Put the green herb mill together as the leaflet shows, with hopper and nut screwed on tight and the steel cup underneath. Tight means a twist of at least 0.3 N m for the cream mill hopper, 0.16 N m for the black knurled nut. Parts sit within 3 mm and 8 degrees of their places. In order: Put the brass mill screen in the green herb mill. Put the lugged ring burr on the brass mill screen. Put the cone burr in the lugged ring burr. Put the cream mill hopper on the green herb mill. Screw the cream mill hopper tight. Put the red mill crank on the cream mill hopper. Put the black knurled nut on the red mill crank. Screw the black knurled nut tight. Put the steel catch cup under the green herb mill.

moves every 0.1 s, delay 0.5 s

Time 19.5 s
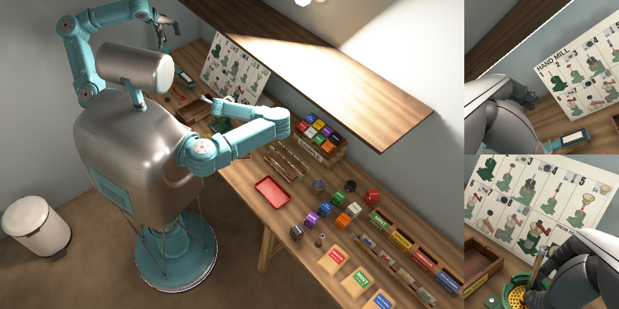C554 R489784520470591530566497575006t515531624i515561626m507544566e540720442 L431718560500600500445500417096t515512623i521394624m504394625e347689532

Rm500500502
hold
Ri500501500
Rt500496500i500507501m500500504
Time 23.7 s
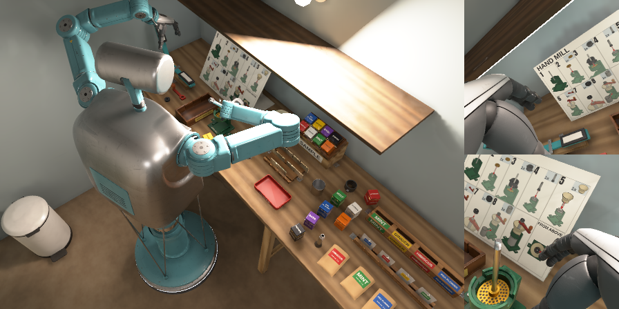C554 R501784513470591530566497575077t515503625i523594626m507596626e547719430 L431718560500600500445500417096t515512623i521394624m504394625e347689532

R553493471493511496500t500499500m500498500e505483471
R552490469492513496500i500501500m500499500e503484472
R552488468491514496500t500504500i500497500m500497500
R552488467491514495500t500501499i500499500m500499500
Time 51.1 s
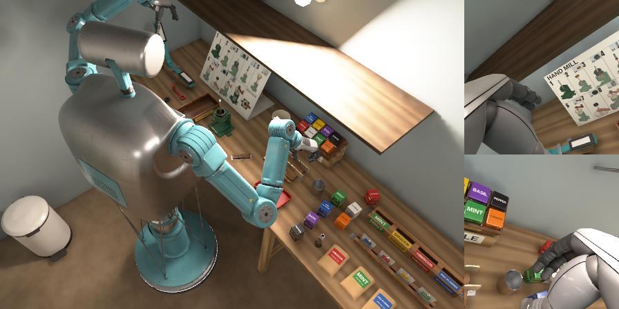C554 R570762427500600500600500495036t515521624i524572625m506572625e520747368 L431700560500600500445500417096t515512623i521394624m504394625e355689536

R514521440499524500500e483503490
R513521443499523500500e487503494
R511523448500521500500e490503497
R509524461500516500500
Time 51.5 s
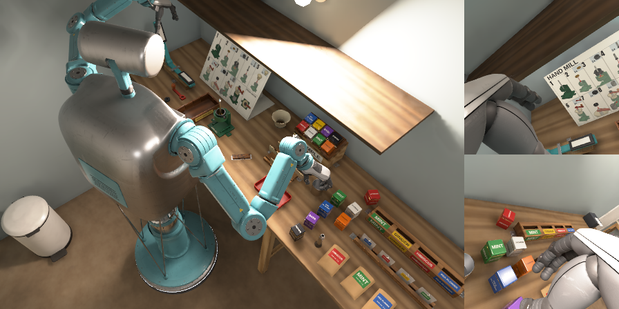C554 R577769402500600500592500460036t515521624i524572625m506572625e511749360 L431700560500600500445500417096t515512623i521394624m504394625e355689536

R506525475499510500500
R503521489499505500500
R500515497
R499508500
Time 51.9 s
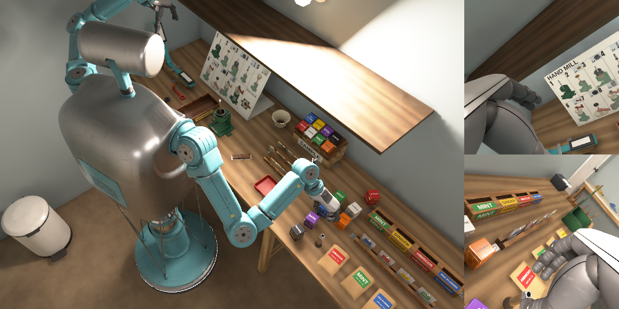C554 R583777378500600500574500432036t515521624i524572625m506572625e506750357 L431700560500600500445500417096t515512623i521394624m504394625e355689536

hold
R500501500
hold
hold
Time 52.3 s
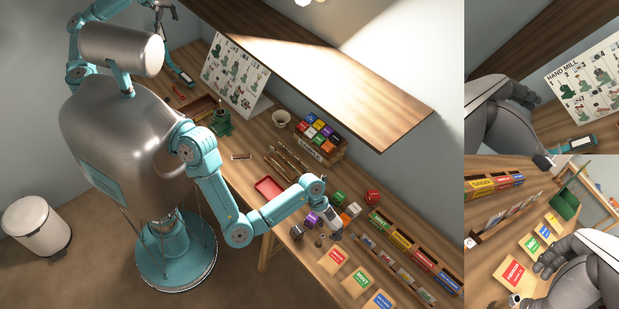C554 R585786371500600500567500425036t515521624i524572625m506572625e504752357 L431700560500600500445500417096t515512623i521394624m504394625e355689536

R500503501500501500500
R499508501
R498516501501502500500
R498524501501503500500
R498527502
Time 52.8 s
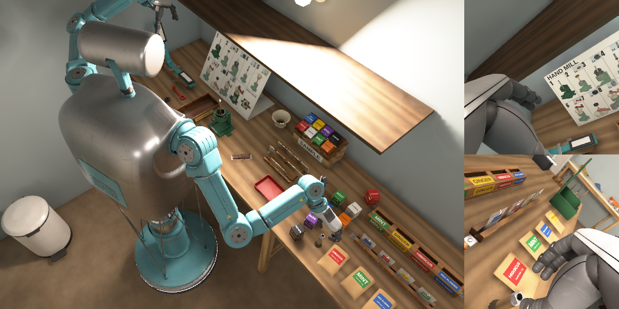C554 R584787371500600500567500426036t515521624i524572625m506572625e503752357 L431700560500600500445500417096t515512623i521394624m504394625e355689536

R499524501500501500500
R499517500e498502501
R500509500e499500499
R500504500
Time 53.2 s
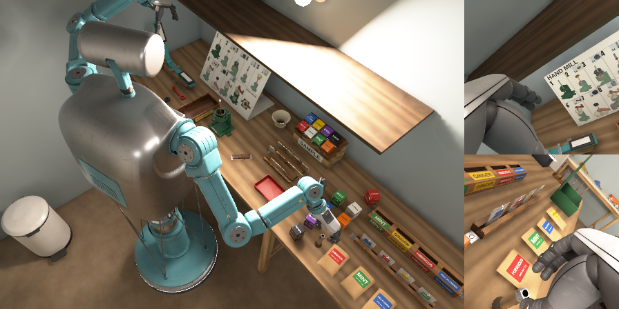C554 R584793371500600500564501424036t515521624i524572625m506572625e502754359 L431700560500600500445500417096t515512623i521394624m504394625e355689536

hold
hold
hold
Rt500503500i500496500m500496500
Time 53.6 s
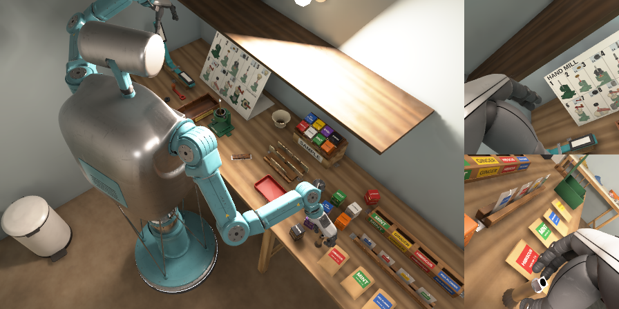C554 R583801371499600500564501423036t515521624i524572625m506572625e501755360 L431700560500600500445500417096t515512623i521394624m504394625e355689536

Rt500504500
Ri500496500m500495500
Rt500503500i500496500m500495500
Rt500503500i500496500m500495500
Ri500496500m500495500
Rt500503500i500496500m500495500
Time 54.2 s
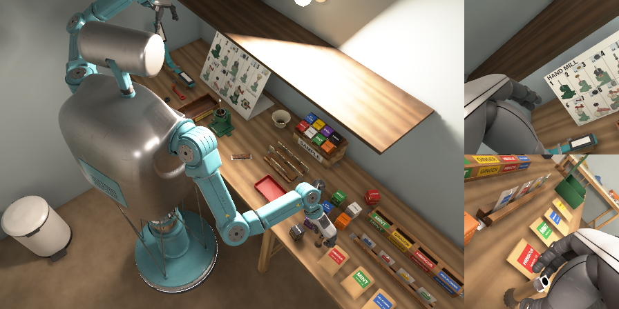C554 R583801371500600500564501423033t515522624i524570625m506570625e500755361 L431700560500600500445500417096t515512623i521394624m504394625e355689536

Rt500503500i500496500m500495500
Rt499503500i500495500m500495500
Rt499503500i500495500m500495500
Rt500504500i500495500m500497500
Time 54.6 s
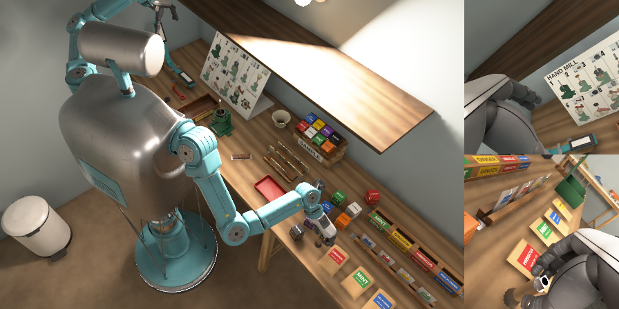C554 R583801371500600500564501423024t516526624i524565625m506564625e500755361 L431700560500600500445500417096t515512623i521394624m504394625e355689536

Rt500499500i500495500m500501500
Ri500495500m500501499
Rt500503500i500499500m500497499
Rt501511498i499497499m500494498
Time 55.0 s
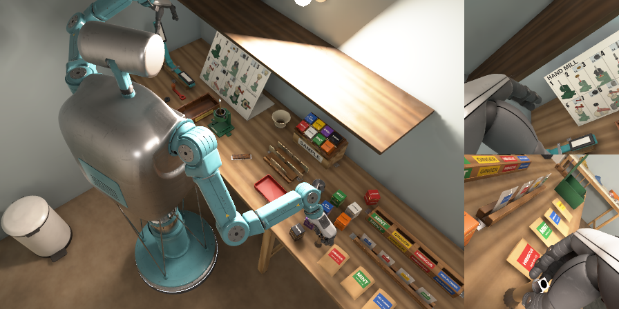C554 R583801371500600500564501423016t515529624i524560625m507559625e500755361 L431700560500600500445500417096t515512623i521394624m504394625e355689536

Rt501513497i499497498m499494498
R500499500t501513496i499495497m499493497
R500496500t501513496
R500489501i498494498m500492497
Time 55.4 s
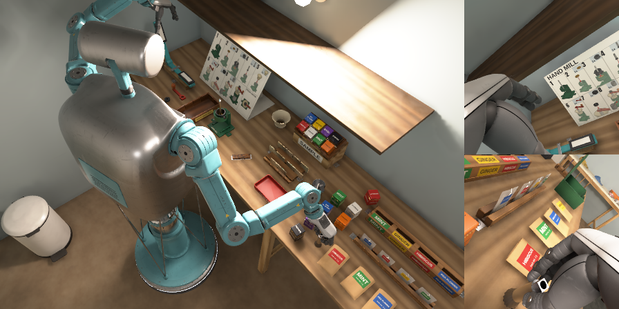C554 R583801371500600500564501423014t515528624i524555626m507559625e500755360 L431700560500600500445500417096t515512623i521394624m504394625e355689536

R499479503500497500500
R496468507500491500500
R490459515500482500500t501514496i498492497m499492496
R486458522500475500500t501516495m499491496e495487479
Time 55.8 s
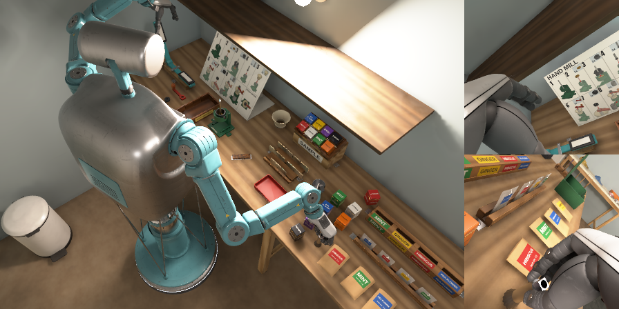C554 R583801371499600500564501423010t515532624i524555625m506557625e500755360 L431700560500600500445500417096t515512623i521394624m504394625e355689536

R486463525500473500500t501517494i498491496m499490495e496486479
R486469527500473500500
R485473530500472500500
R483476535500471500500
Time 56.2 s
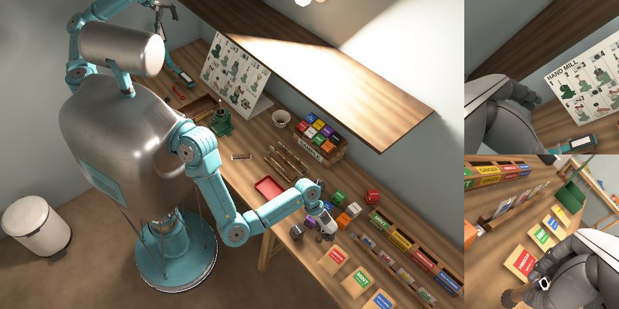C554 R582791374500600500571501429010t515532624i524556625m506557626e500753357 L432700560500600500445500417096t515512623i521394624m504394625e355689536

R479480544499468500500
R476484552500467500500
R475489556500467501500e515491499
R474492557500467501500e520491502
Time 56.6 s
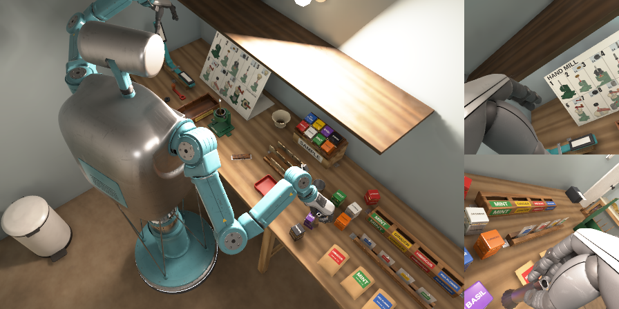C554 R576776385500600500592500462009t515532624i523555625m505557625e498748349 L432700560500600500445500417096t515512623i521394624m504394625e355689536

R472495558500467500500e523492505
R470497557501468500500e525492509
R470497557501468501500e528491513
R470498557500468501500
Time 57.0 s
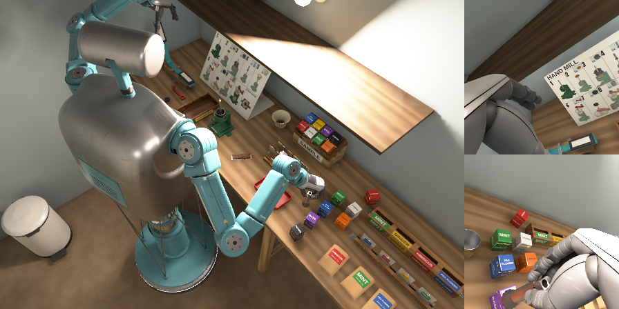C554 R567768404501600500600499508009t515532624i523555625m505557625e502745348 L431700560500600500445500417096t515512623i521394624m504394625e355689536

R470498556500468501500
R470498554501469501500
R473498551501471500500
R477498544501476500500t500516495
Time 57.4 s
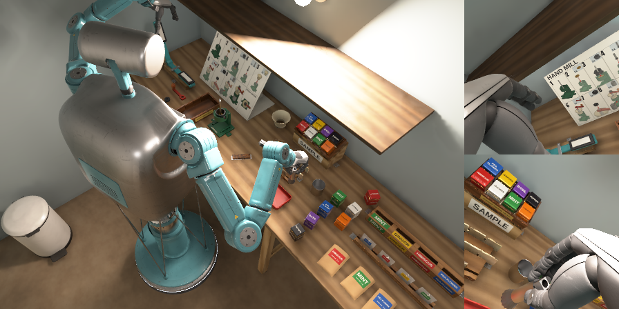C554 R555766428501600499585500553009t515532624i523555625m505557625e513741351 L431700560500600500445500417096t515512623i521394624m504394625e355689536

R484499531501483500500
R491499519501490501500
R496499509
R500500503500499500500
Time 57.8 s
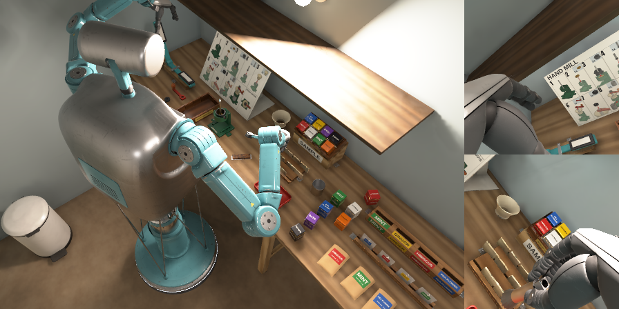C554 R542765451501600499552501585009t515532624i523555625m505557625e527737363 L432700560500600500445500417096t515512623i521394624m504394625e355689536

R501500500
Ri499493497
hold
hold
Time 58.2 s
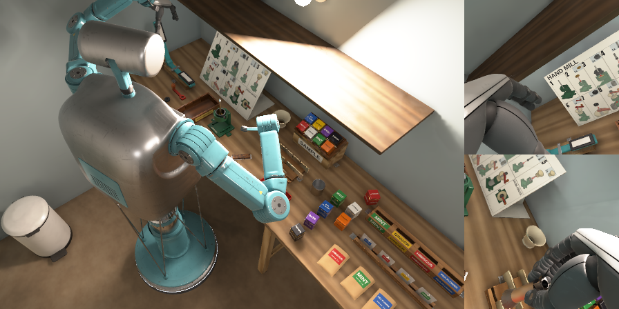C554 R536764463501600500532500595009t514532624i523555625m505557625e531737371 L431700560500600500445500417096t515512623i521394624m504394625e355689536

B502507500
B507520500
R498499502500500500500 B512534499
B516544499
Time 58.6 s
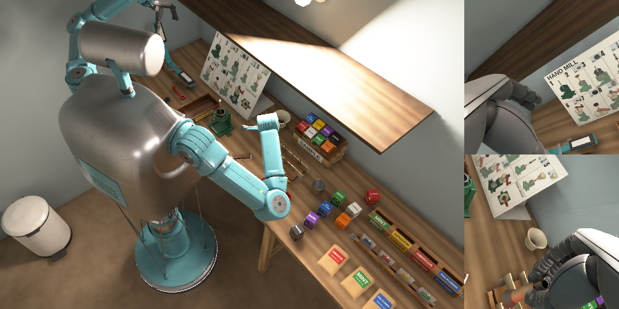C554 R536765463501600499531500595009t514532624i524555625m505557625e531737371 L431700560500600500445500417096t515512623i521394624m504394625e355689536

B517548499
B515545499
B512536499
B507522499
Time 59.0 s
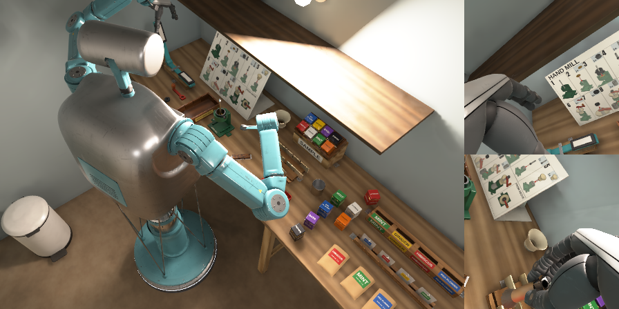C554 R533765467501600500532500595009t514532624i524555625m505557625e526737377 L429699564500600501445500417096t515512623i521394624m504394625e350689543

hold
hold
hold
hold
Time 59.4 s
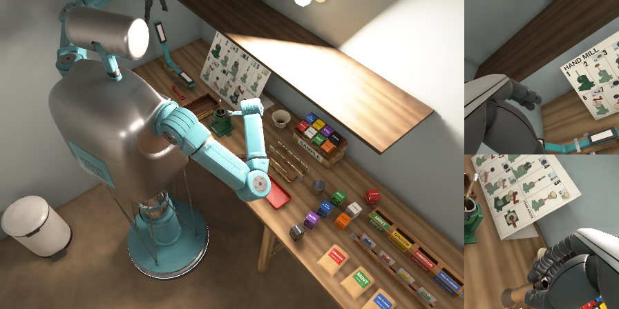C554 R519764484501600500532500595009t514532624i524555625m505557625e513737393 L415700582500600500445500417096t515512623i521394624m504394625e338689559

hold
Rt502516495m500490495
hold
hold
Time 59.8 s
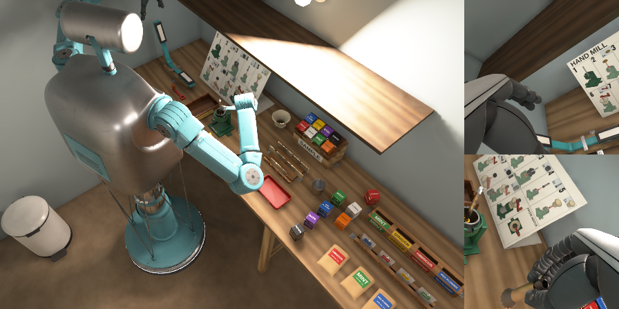C554 R518764486501600500532500595009t514532624i524555625m505557625e512737394 L414700584500600500444500417096t515512623i521394624m504394625e337689561

hold
R494496506
R488492513
R477486525
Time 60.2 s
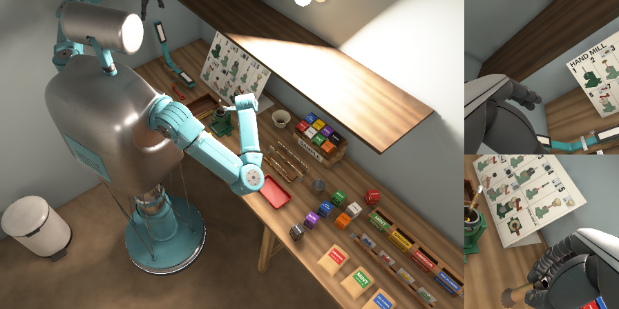C554 R517764487501600500532500595009t514532624i524555625m505557625e512737394 L414700584500600500444500417096t515512623i521394624m504394625e337689561

R468481536
R461476544500500501500
R458475547
R458475546
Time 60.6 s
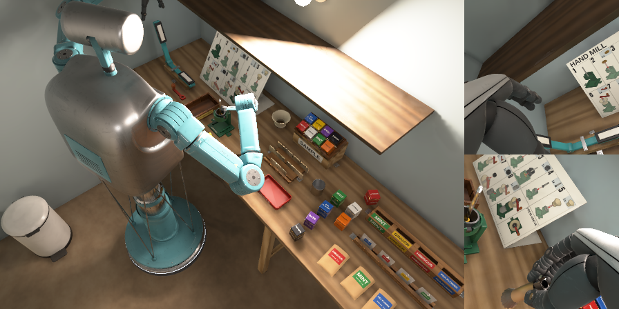C554 R516763488501600500532500595009t515532624i524555625m506557625e513739398 L414700584500600500444500417096t515512623i521394624m504394625e337689561

R460478543
R468487535
R478497524
R489504512501500501500
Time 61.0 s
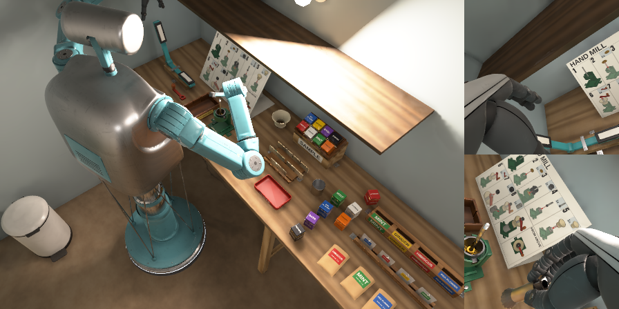C554 R502755504500600499532501595009t515532624i524555625m506557625e512744425 L414700585500600500445500417096t515512623i521394624m504394625e337689561

R496506504
R500505501
Rm500489494
R500500500
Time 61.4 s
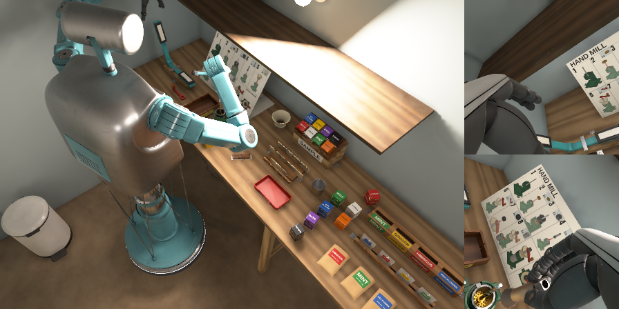C554 R486748520500600499532501595009t515532624i524555625m506557625e507743448 L413700585500600500445500417096t515512623i521394624m504394625e337689561

hold
hold
R500501500499503498500
R500502501498506497500
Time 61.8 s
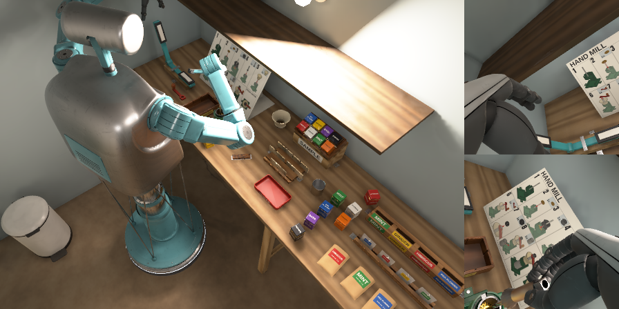C554 R485750523500600500532500595009t515532624i524555625m506557625e506744448 L414700584500600500444500417096t515512623i521394624m504394625e337689561

R499502502498507496500
R499502501499507496500
R499503500
R499505500
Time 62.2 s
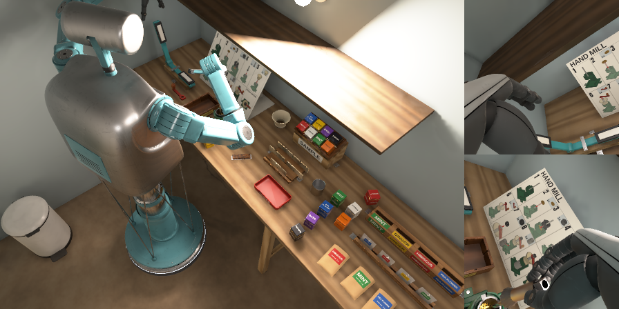C554 R485750522500600500532500595009t515532624i524555625m506557625e506744448 L414700584500600500444500417096t515512623i521394624m504394625e337689561

R500506500
R500506500
R500505500
R500505500
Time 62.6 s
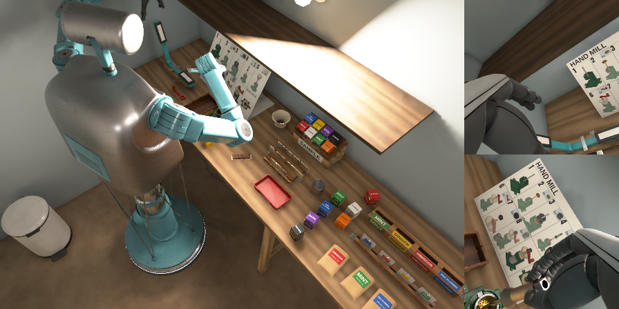C554 R485751523505600497541500591009t515532624i524555625m506557625e504744451 L413700585500600500444500417096t515512623i521394624m504394625e337689561

R500505500
R500505500
R500504500
R500500500
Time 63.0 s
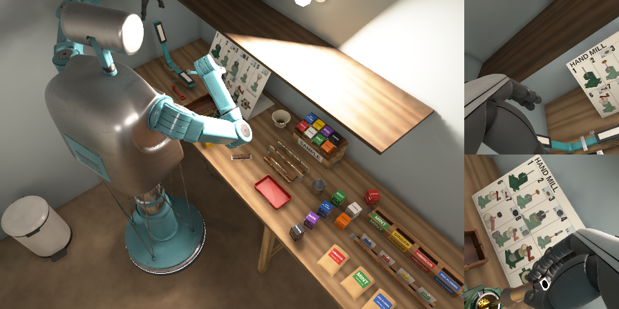C554 R484754523505600497541500591009t515532624i524555625m506557625e504745449 L414700584500600500444500417096t515512623i521394624m504394625e337689561

hold
R501500500t503517495
hold
hold
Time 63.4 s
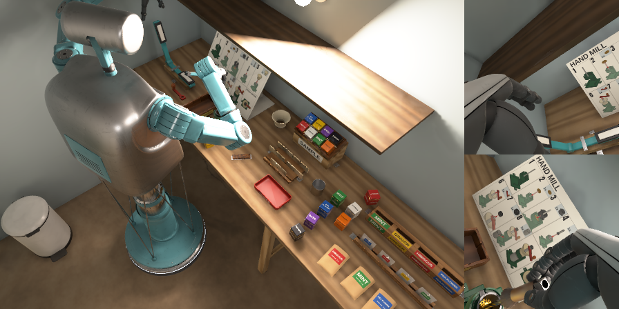C554 R484755523505600498542500591009t515532624i524554624m506556625e504746449 L413700584500600500444500417096t515512623i521394624m504394625e337689561

hold
hold
R500499500499500500500
R500498500499499500500
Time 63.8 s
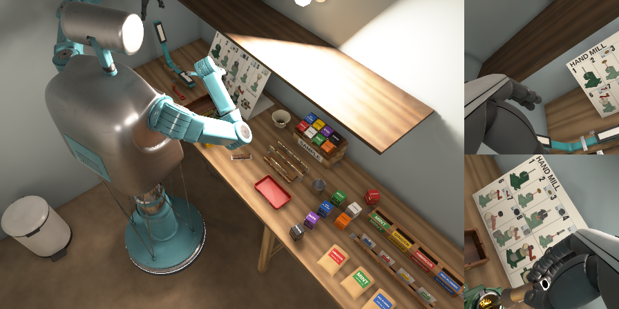C554 R485755523505600497541500591009t515532624i524555625m506556625e504746449 L414700584500600500444500417096t515512623i521394624m504394625e337689561

R500500500499499500500
R500503500
hold
hold
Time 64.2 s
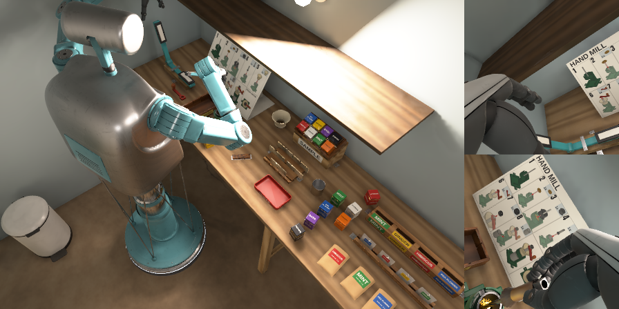C554 R485755523505600497542501591009t516532624i524555625m506556625e504746449 L414700584500600500444500417096t515512623i521394624m504394625e337689561

hold
R500506500500499501500t500517494
R500514500
R500525499
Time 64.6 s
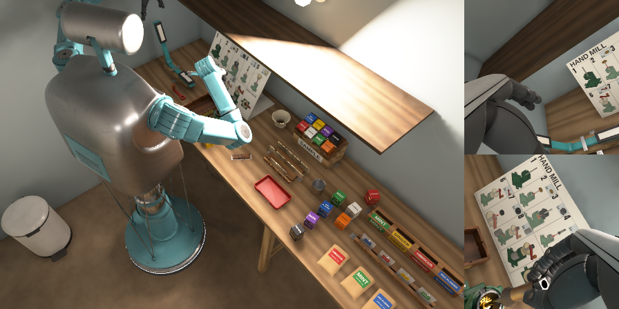C554 R485756523505600496541502591009t516532624i524555625m506556625e504746449 L414700584500600500444500417096t515512623i521394624m504394625e337689561

R500532500
R499533500
R499528500
R500521500
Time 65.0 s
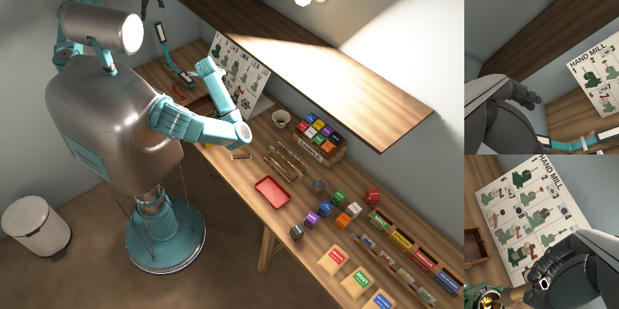C554 R485758523504600496540502592009t516532624i524555625m506556625e503747447 L413700585500600500444500417096t515512623i521394624m504394625e337689561

R500516500500499500500
R500509500
R500505500
hold
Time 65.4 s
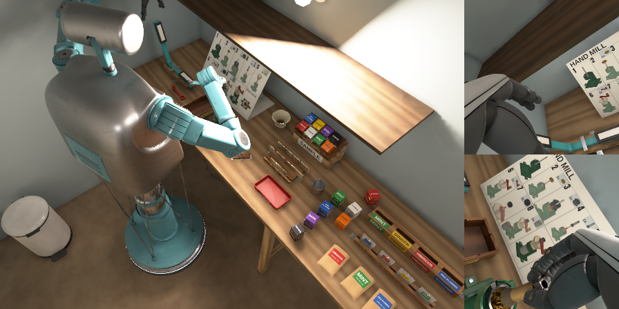C554 R485771523504600496540502592009t515532624i524555625m506557625e501751441 L414700584500600500444500417096t515512623i521394624m504394625e337689561

hold
hold
R500499500500502500500t501509498i499496499m500494497
Rt500501500i500499500m500499500
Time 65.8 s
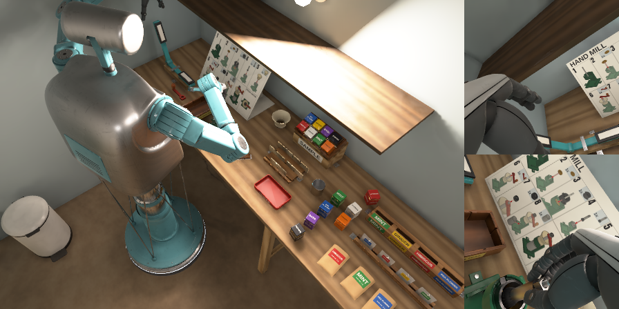C554 R485777523505600496539502592009t515532624i524555625m506557625e501752439 L414700584500600500444500417096t515512623i521394624m504394625e337689561

R499500500500502500500t500499500i500501500m500501500
Rt500499500i500502500m500502500
R500498499500499500500t500498499i500502499m500502499
R500494499500497500500t500498500i500503500m500502500
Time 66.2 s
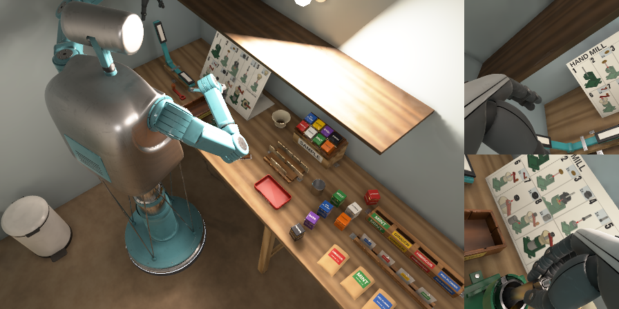C554 R485777523505600496540502592009t515532624i524555625m506557625e501752439 L414700584500600500444500417096t515512623i521394624m504394625e337689561

R501484500t500492500i500512500m500511500
R504475500500500500500t500488500i499517500m500516500
R514474501501503500500t500484500i499519500m500518500
R526481502501506501500t500482500i499518500m500517500
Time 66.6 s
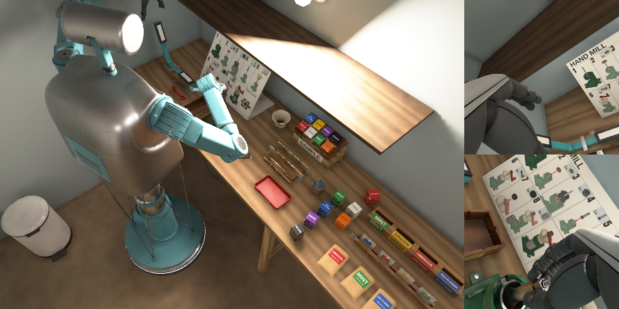C554 R484777523504600496541502591014t515529624i525557625m507559625e500753439 L414700584500600500444500417096t515512623i521394624m504394625e337689561

R541495503500509501500t500482500i500518500m500517500
R553509504500511501500t500483500i500516500m500518500
R560517504501513501500t500484499i500515501m500518500e512493486
R562520503502514501500t500487499i500514500m500515500
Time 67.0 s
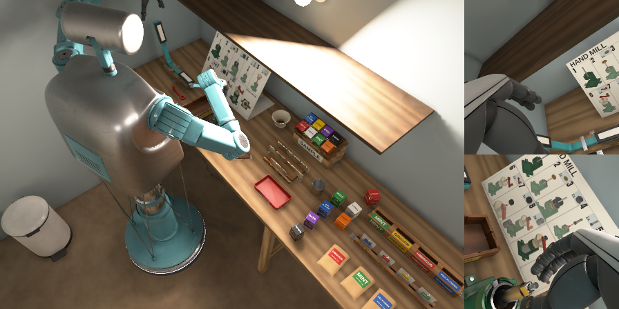C554 R487768523505600496541501591042t515518624i524574625m507575625e503750441 L413700585500600500444500417096t515512623i521394624m504394625e337689561

R563520504502514500500
R563520504502514500500i500504499
R563520504502513500500i500502499
R562520504502513500500
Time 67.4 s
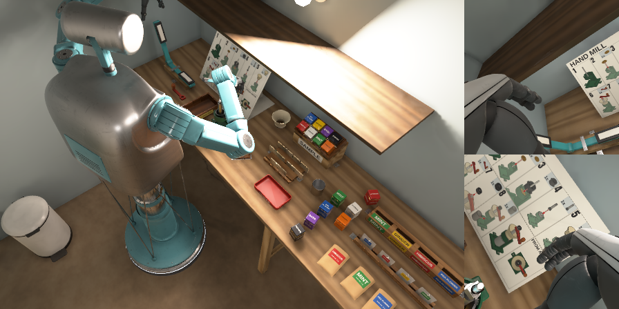C554 R508770524502600496555502584086t515496624i524596626m507597626e507747438 L414700584500600500444500417096t515512623i521394624m504394625e337689561

R559521504501513500500
R552522504501512500500
R538524503501508499500
R524524502501505499500
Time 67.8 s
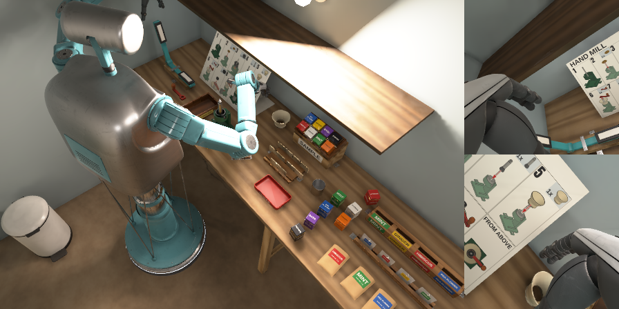C554 R534779526500600498570501571096t515488623i524604625m507606626e510744438 L413700584500600500444500417096t515512623i521394624m504394625e337689561

R511519501
R503512501
R500507501
hold
